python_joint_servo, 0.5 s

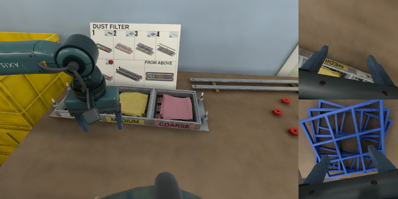R joints 79 91 -84 66 -88 85 -128, 326 -688 76, 0 -1 -100, 98 22 0, 82. L joints 100 49 -93 128 -83 90 -90, 346 161 134, 0 1 -100, -20 98 1, 83. Torso joints 271. Base. Head 6 43. Camera 112 8 465, 73 7 -68, 10 -100 0
right.servo_j([1.374, 1.591, -1.460, 1.150, -1.541, 1.489, -2.236])
right.gripper.move(0.082)
left.servo_j([1.742, 0.853, -1.628, 2.226, -1.440, 1.568, -1.575])
left.gripper.move(0.083)
torso.move(0.271)
base.move(0.000, 0.000, 0.000)
head.move(0.099, 0.751)

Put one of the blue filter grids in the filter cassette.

right.servo_j([1.347, 1.578, -1.479, 1.138, -1.526, 1.454, -2.245])
